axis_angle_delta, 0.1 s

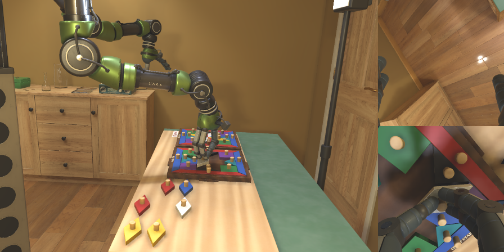R 413 -394 68, -11 0 -99, -99 0 11, 3, tips 0 -11 146, 12 5 145, -12 11 148. L 727 220 255, 48 0 -88, -88 0 -48, 126, tips 0 75 145, 12 -74 147, -12 -74 147. Base. Camera -350 -1049 427, 70 67 -25, 70 -71 4

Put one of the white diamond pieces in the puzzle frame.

right position: -0.1 0.0 -0.3; rotation: 0.04 -0.99 0.09 0.2; gripper: 0.0; thumb: 0.0 0.5 -0.1; index: 0.0 0.0 0.0; middle: 0.0 -0.9 -0.3
left position: 0.0 0.0 0.0; rotation: -0.33 -0.94 -0.02 0.1
base: 0.0 0.0 0.0
